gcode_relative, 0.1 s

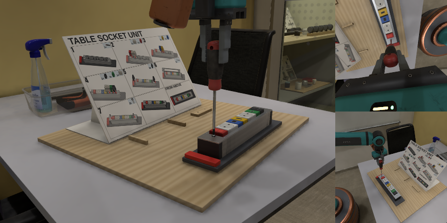R 643 98 241, 0 0 -100, -90 -45 0, 31. Camera 61 414 335, 90 -32 -30, -35 -94 -3

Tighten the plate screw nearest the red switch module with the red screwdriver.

G91 G1 X0.0 Y0.0 Z0.0 A0.0 B0.1 C-11.6 S0.5
